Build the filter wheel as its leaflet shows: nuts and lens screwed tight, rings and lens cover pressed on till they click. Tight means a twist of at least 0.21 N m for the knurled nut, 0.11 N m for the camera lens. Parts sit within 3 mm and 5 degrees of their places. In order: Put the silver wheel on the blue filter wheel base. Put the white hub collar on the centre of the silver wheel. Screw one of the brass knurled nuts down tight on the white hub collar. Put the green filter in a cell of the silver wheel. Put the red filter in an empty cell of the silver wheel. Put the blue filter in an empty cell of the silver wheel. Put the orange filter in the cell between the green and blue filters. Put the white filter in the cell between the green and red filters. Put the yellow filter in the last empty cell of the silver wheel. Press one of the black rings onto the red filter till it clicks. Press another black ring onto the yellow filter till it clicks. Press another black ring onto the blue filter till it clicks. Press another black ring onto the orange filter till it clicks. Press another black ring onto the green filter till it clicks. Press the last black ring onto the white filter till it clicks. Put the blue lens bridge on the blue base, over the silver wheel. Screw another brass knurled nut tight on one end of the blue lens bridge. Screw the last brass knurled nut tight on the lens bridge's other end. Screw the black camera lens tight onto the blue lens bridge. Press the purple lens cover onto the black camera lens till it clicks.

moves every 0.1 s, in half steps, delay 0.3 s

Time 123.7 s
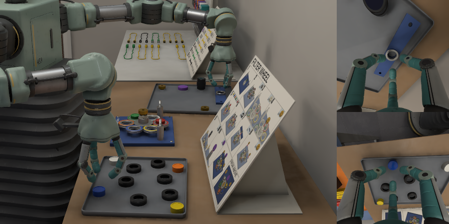C519 R462627506500600500557500582037t500474646i523513646m477513646e396569480 L553627699500600500557500582037t500527647i523487646m478487646e483561715

R498522501
R498518501
R498514501
R498512501
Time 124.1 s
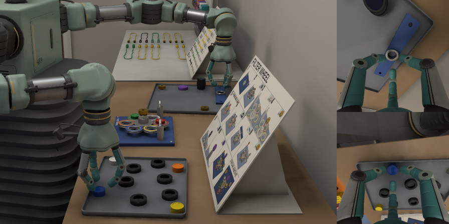C519 R461634506500600500557500582037t500474646i523513646m477513646e396571480 L553627699500600500557500582037t500527647i523487646m478487646e483561715

R498510501
hold
hold
hold
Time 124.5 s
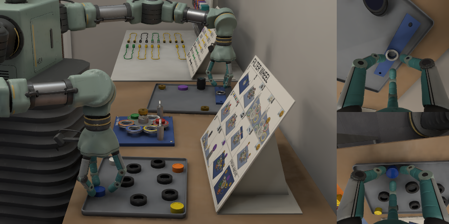C519 R461636506500600500557500582037t500474646i523513646m477513646e396572480 L553627699500600500557500582037t500527647i523487646m478487646e483561715

hold
Rt500505500i496498500m504498500
hold
Rt500505500
Rt500505500i496498500m504498500
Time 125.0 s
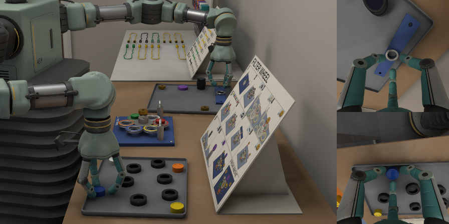C519 R461637506500600500557500582033t500476647i522512646m478513646e396572480 L553627699500600500557500582037t500527647i523487646m478487646e483561715

Rt500500501i500501500m504498500
R498498501t500499500i501500500m504498500
Rt500503499i497498499m502499499
Rt500507497i492495497m506496497
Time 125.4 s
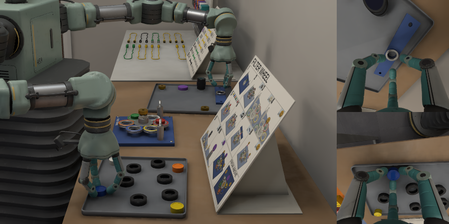C519 R461637506500600500557500582028t500479647i520512647m482511647e396572480 L553627699500600500557500582037t500527647i523487646m478487646e483561715

R498492501t500509497i489494496m508495496
R498482501
R499472512499498498500i491494496
R502470530499494498500
R506474557499490498500i492494496m508496496
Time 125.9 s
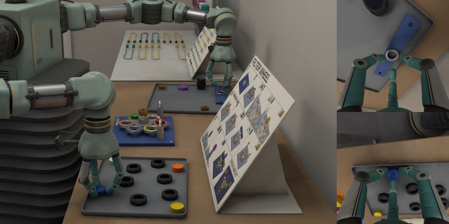C519 R461637506500600500557500582025t500480647i519512646m483510646e396572480 L553627699500600500557500582037t500527647i523487646m478487646e483561715

R510480584500486500500
R513486605500482500500
R518492623500478500500
R518494632500476500500e600510536
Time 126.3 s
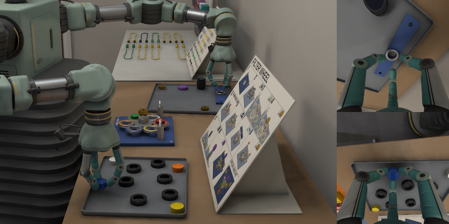C519 R462632514500600500553500585025t500480647i519512646m483510646e400571481 L553627699501600500557500582037t500527647i523487646m478487646e483561715

R518492638502476499500
R517490639502476499500
R517492639502476499500
R517494639500476500500
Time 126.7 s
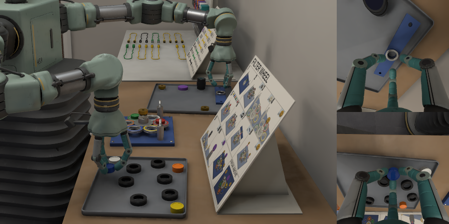C519 R465631532500600499544500590025t500480647i519511646m483510646e415573486 L553627699500600500557500582037t500527647i523487646m478487646e483561715

R518496638500476500500
R518494638500476500500
R518488636502476499500
R516480633502478499500
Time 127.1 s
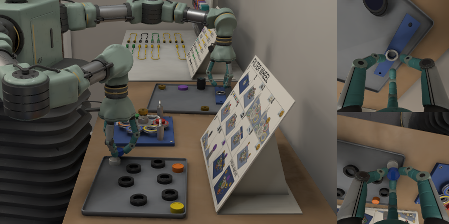C519 R469630555501600500531500595025t500480647i519511646m483510646e434575497 L553627699500600500557500582037t500527647i523487646m478487646e483561715

R515474626502482499500
R513470614500488500500m508497497
R511472599
R507476579
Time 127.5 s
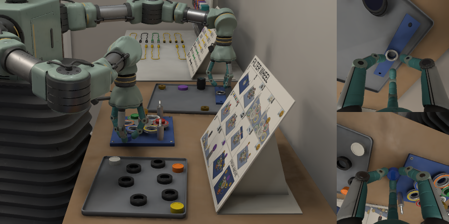C519 R473628580501600500517500599025t500480647i519511646m483510646e451575513 L553627699500600500557500582037t500527647i523487646m478487646e483561715

R507484559502498499500
R503490538
hold
hold
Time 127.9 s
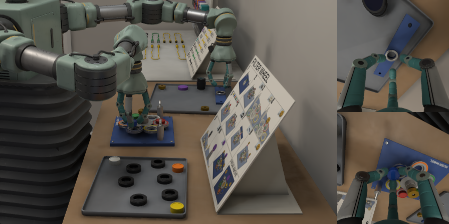C519 R475624595501600500514500599025t500480647i519511646m483510646e460573527 L553628700500600500557500582037t500527647i523487646m478487646e483561715

hold
hold
hold
hold
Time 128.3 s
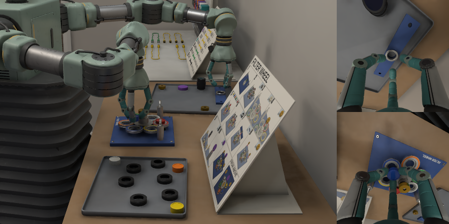C519 R476624597501600500513500599025t500480647i519512646m483510646e461573529 L553627699500600500557500582037t500527647i523487646m478487646e483561715

R496498495
hold
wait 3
R500508496498500501500
R501520493
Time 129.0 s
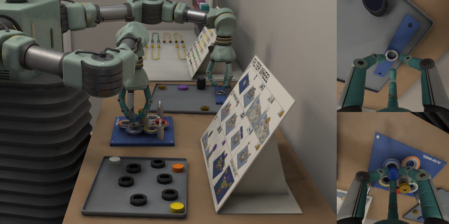C519 R476624597501600500513500599025t500480647i519512646m483510646e461573528 L553627699500600500557500582037t500527647i523487646m478487646e483561715

R500528491
R499526494
R498520496
R497516499
hold
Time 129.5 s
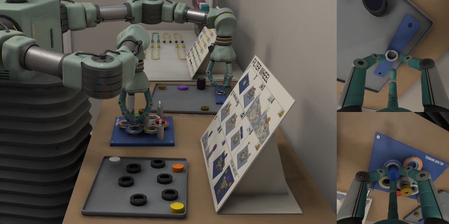C519 R476628596500600499513501599025t500480647i519511646m483510646e460576528 L553628699500600500557500582037t500527647i523487646m478487646e483561715

hold
hold
Rt500506498i492495497m506497498
Rt500502499i497498499m502499499
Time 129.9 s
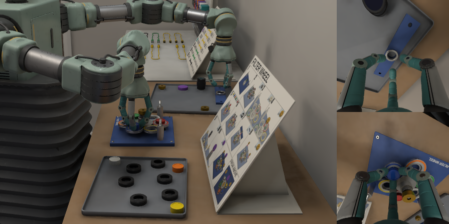C519 R476630596500600499513501599025t500480647i519511646m483510646e460577528 L553627699500600500557500582037t500527647i523487646m478487646e483561715

Rt500499500i501500500m499500500
Rt500498500i502501500m498501500
Rt500497500i503502500m497502500
Rt500496500i504502500m497502500
Rt500494500i505502500m496502500
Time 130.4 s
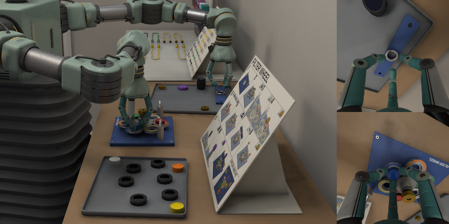C519 R476630596500600499513500599029t500478647i520512647m481511646e460577528 L553627699500600500557500582037t500527647i523487646m478487646e483561715

Rt500494500i505502500
Rt500497500i504502500
Rt500500499i503502501
Rt500501500i501501501
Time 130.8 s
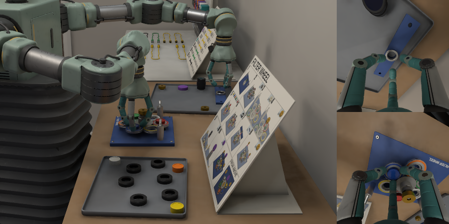C519 R476630596500600500513500599038t500472647i524514646m478513646e460577528 L553627699500600500557500582037t500527647i523487646m478487646e483561715

R497488499i498499500
R498478496i497498500m499501501
R503460492500496500500
R506450481501490502500m499500500
R520446459501482502500
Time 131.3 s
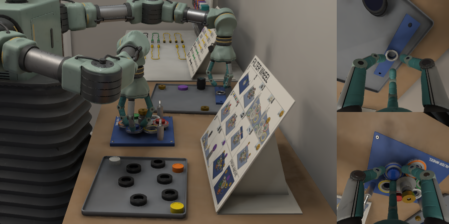C519 R476629596500600499513500599039t500473647i525514647m477513646e460576528 L553627699500600500557500582037t500527647i523487646m478487646e483561715

R533452435500476500500
R547462410500472500500
R557476394500470500500
R562488385500468500500
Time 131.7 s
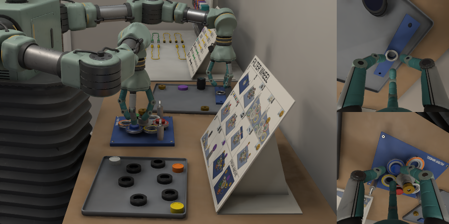C519 R478622592500600500507500600038t500473647i523513647m477513647e459570524 L553628700500600500557500582037t500527647i523487646m478487646e483561715

R565496382500466500500
R565504382500464500500
R565508382499464498500
R563516382499466498500
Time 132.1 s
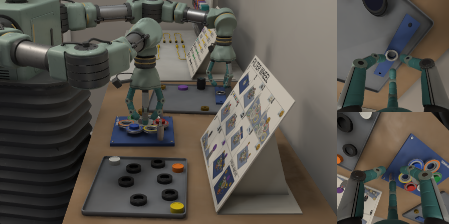C519 R487619575499600500490500599038t500473647i523513647m476513646e452564513 L553627699500600500557500582037t500527647i523487646m478487646e483561715

R561518383499466498500
R556522392499468498500
R550522407499472498500
R536522429499478498500
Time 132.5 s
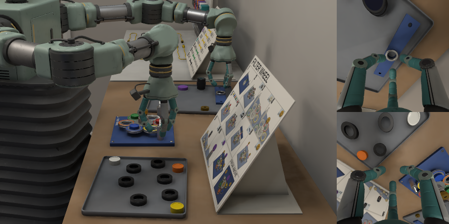C519 R498621556499600500470500595038t500473647i523513647m476513646e446562507 L553627699500600500557500582037t500527647i523487646m478487646e483561715

R526520449500484500500
R515514471500490500500
R505506487
hold
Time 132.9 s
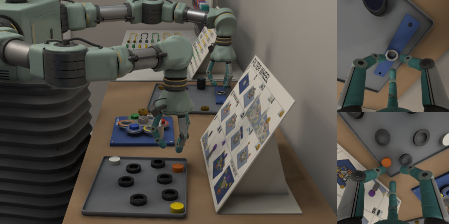C519 R506625540500600500456500590038t500473647i523513647m476513646e445563505 L553627699500600500557500582037t500527647i523487646m478487646e483561715

R497498499499500498500
hold
hold
R496512502
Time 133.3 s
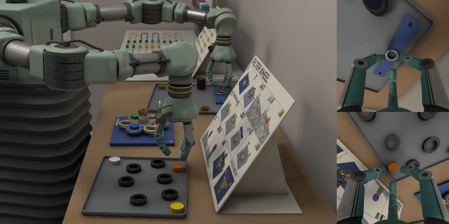C519 R508626538499600500453500588038t500473647i523513647m476513646e445563505 L553627699500600500557500582037t500527647i523487646m478487646e483561715

R495528503
R492536502
R494534501
R496526500
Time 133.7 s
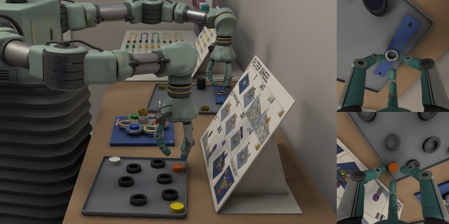C519 R508628538500600500453500588038t500473647i523513647m476513646e445564505 L553627699500600500557500582037t500527647i523487646m478487646e483561715

R497522499
R498516501
R498514501
R498512501
